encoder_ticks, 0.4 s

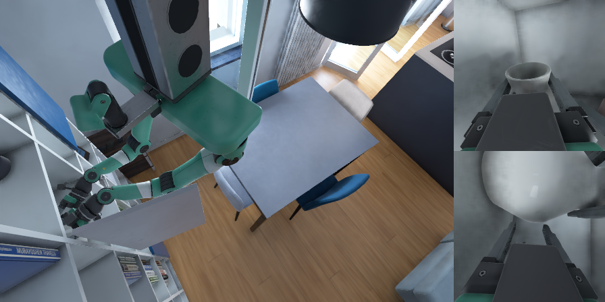R joints 5 19 81 -122 25 33, 600 -166 1351, 96 27 -5, 5 2 100, 59. L joints -36 40 65 116 36 -120, 614 -84 1442, 100 -7 -3, -7 -100 0, 71. Torso joints 634. Base. Camera 294 409 2310, -37 -26 -89, -63 77 4
2105,2265,2974,656,2328,2428,59,1642,2508,2784,3366,2454,687,71,634,0,0,2048

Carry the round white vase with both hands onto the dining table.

2072,2308,2902,678,2283,2404,59,1642,2507,2783,3365,2454,689,61,634,0,0,2048
